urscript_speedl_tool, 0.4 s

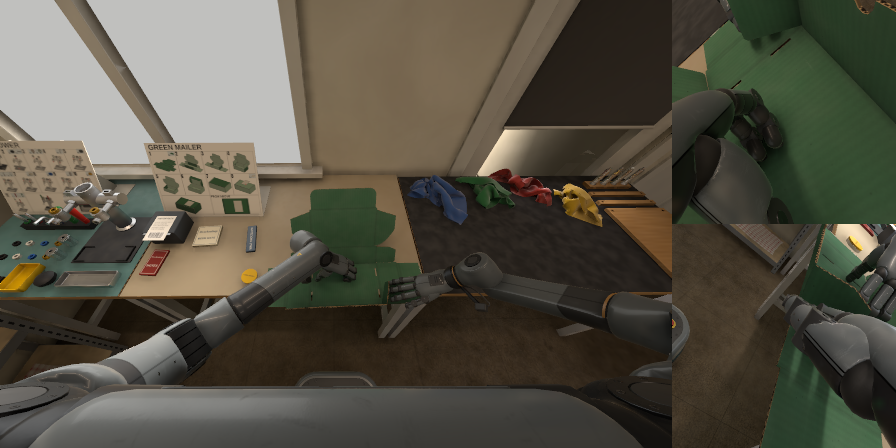R 275 734 263, -1 100 1, -100 -1 5, 28, tips 58 103 73, 33 143 97, 6 152 103, -22 144 97. L -5 743 336, -12 99 1, -99 -12 -6, 79, tips 18 13 122, 27 -81 104, 6 -84 109, -16 -79 105. Base. Head 0 52. Camera 1549, 0 79 62, 100 0 0

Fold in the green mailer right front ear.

speedl(in_tool([-0.104, 0.104, 0.008, 0.00, -0.01, -0.25]), a=5) # right
rq_move(179) # right
set_thumb([0.000, 0.000, 0.000]) # right
set_index([0.000, 0.000, 0.000]) # right
set_middle([0.000, 0.003, -0.005]) # right
set_ring([0.000, -0.005, 0.005]) # right
speedl(in_tool([0.000, 0.000, 0.000, 0.00, 0.00, 0.00]), a=5) # left
rq_move(85) # left
set_thumb([0.000, 0.000, 0.000]) # left
set_index([0.000, 0.000, 0.000]) # left
set_middle([0.000, 0.000, 0.000]) # left
set_ring([0.000, 0.000, 0.000]) # left
set_base([0.000, 0.000, 0.000])
set_head([0.00, 0.00])
